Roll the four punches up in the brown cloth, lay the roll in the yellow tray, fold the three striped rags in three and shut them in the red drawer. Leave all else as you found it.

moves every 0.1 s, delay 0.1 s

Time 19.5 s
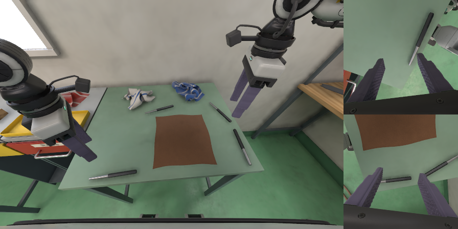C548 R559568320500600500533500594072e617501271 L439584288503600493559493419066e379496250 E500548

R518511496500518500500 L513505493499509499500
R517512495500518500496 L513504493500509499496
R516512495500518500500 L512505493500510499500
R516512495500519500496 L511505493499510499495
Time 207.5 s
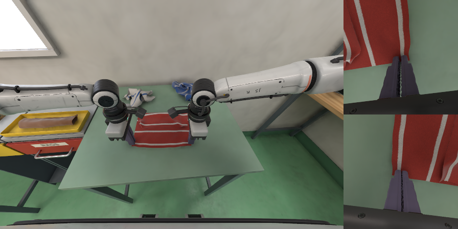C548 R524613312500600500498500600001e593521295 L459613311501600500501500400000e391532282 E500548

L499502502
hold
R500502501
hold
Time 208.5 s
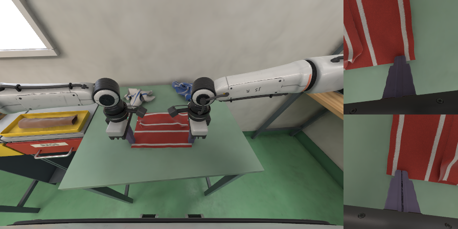C548 R524612312500600500498500600002e593520295 L459612311500600500501500400000e391532282 E500548

R499500498 L502500497
R499501499 L501502498
R499504499 L500504499
R500506499 L500506499
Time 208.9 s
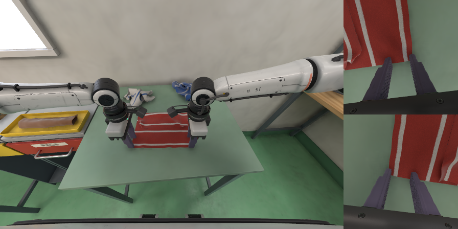C548 R523612311500600500498500600039e593521295 L460612310500600500501500400038e391532282 E500548

hold
L500503500
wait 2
R500503501500500500495 L500503501500500500495
R500503501500500500490 L500503502500500500490
R501503502500500500490 L500503502500500500490
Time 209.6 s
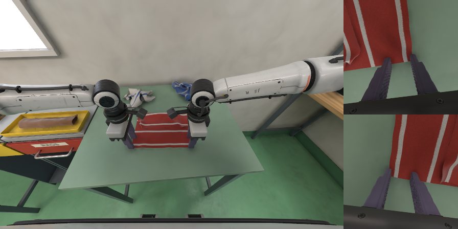C548 R523613312500600501498499600039e593521296 L460613311500600500501500400038e391532282 E500548

R501503503500500500490 L500503502500500500490
R500503503500500500490 L500503503500500500490
R500503502499500500492
R500503502 L499503503
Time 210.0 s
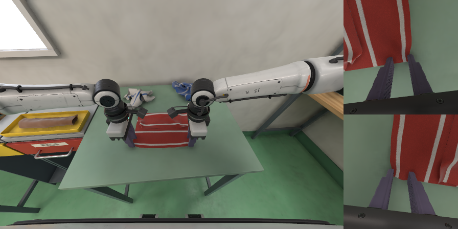C548 R523613313500600500498500600029e593521296 L460613312500600500501500400029e391533283 E500548

R501503502500500499490 L499503503500500500490
R501503502
R500503502500500500497 L499503502500500500497
hold
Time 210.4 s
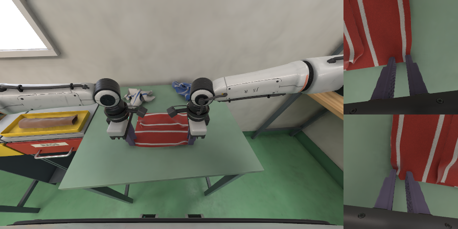C548 R523613313500600500498500600017e592521296 L460613312501600500501500400018e391533283 E500548

hold
hold
hold
R501503501500500500497 L499503502500499501496
R501503502500500500494 L499503503500500501492
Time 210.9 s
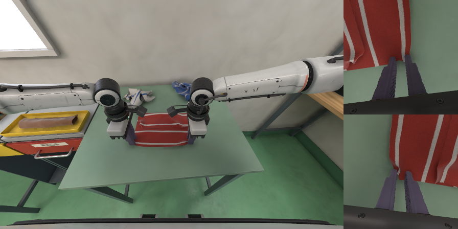C548 R523613314500600501498499600014e593522296 L460613313500600500502500400014e392533283 E500548

R501503502
R501503502499500499497 L499503502500500500497
R500503502
R500503502500500500497 L499503502
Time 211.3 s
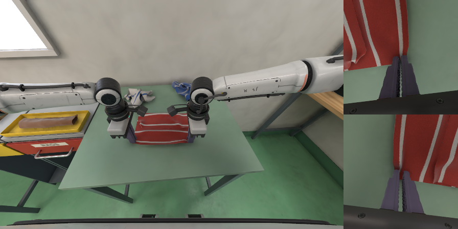C548 R523613314500600500498500600007e592522296 L460613313501600500501500400004e392533283 E500548

R501503502 L499503502
R501503502500500500505 L499503502
L499503502
hold
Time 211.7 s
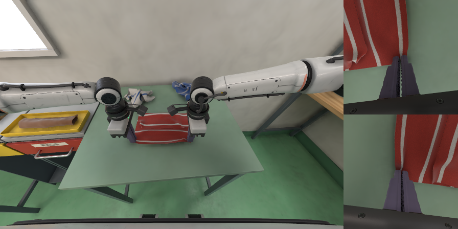C548 R523613315499600500498500600002e592522296 L460613314501600500501500400004e392533283 E500548

hold
R501503501500500499495 L499503501499499500495
hold
L499503501500500501500
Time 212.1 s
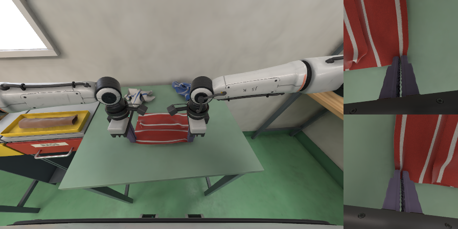C548 R523613315500600500498500600003e592522296 L460613314501600500502500400004e392533283 E500548

hold
R500503501
hold
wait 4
R501499500 L499499500
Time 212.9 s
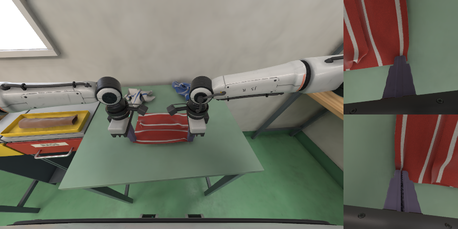C548 R523613315500600500498500600002e592522296 L460613314500600500502500400000e392533283 E500548

R501496500 L500495498500500500520
R500494500 L503493496
R500492499 L505494494500500500538
R500492499 L507497494
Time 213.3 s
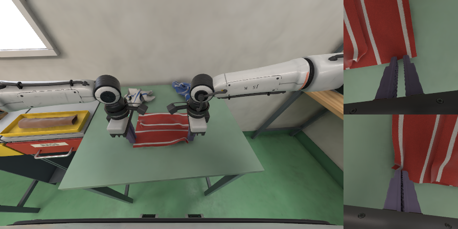C548 R523610315500600500498500600002e592520295 L461610312500600500502500400033e392532283 E500548

R500493499 L507499495
L504500496
R500499500
hold
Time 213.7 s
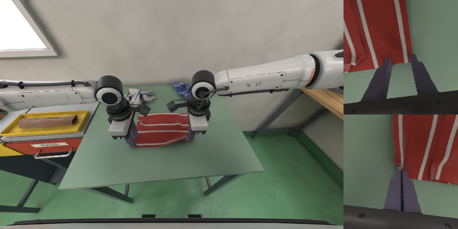C548 R523608314500600500498500600002e593519295 L463610311500600500502500400038e393532284 E500548

hold
L500503501
L501506500
L501507500
L501507500
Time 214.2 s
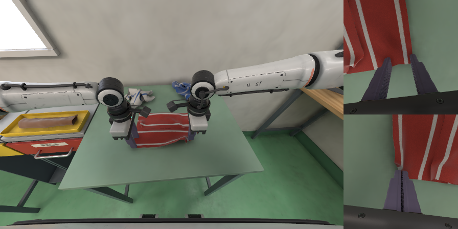C548 R523608314500600500498500600002e593519295 L463612311500600500502500400038e393533284 E500548

hold
hold
L500502500500500500496
hold
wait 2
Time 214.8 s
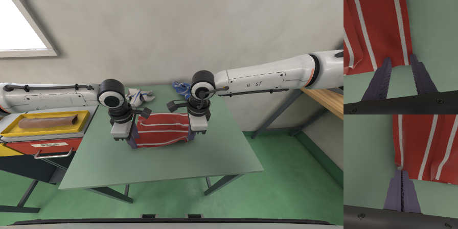C548 R523608314500600500498500600002e593519295 L463613311500600500502500400035e394533284 E500548

hold
L499502500
L499502500500500500497
L500502501
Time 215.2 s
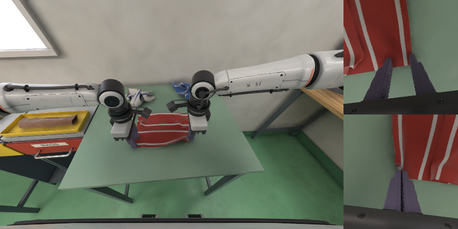C548 R523608314500600500498500600002e593519295 L463613311500600500502500400031e393533284 E500548

hold
hold
L499502500500500500497
Le500498500
hold
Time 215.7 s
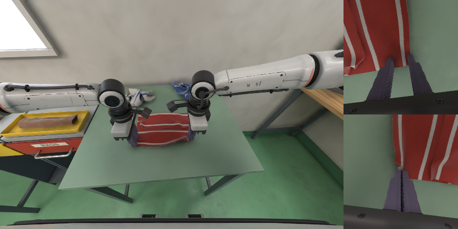C548 R523608314500600500498500600002e593519295 L463613311500600500501500400028e394533284 E500548

L499502501
hold
L499502501500500500497
hold
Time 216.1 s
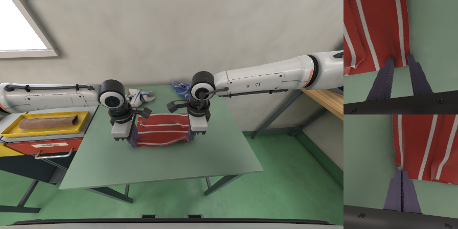C548 R523609314500600500498500600002e593520295 L463613311500600500501500400025e394533284 E500548

hold
hold
L499502501500500500497
hold
hold
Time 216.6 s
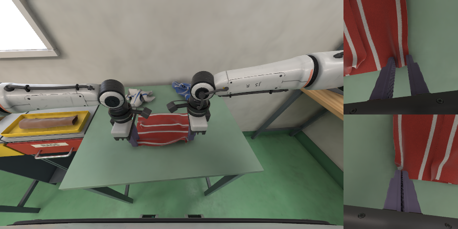C548 R523609314500600500498500600002e593520295 L463613312501600500501500400022e394533284 E500548

hold
L499502501500499501497
hold
hold
hold
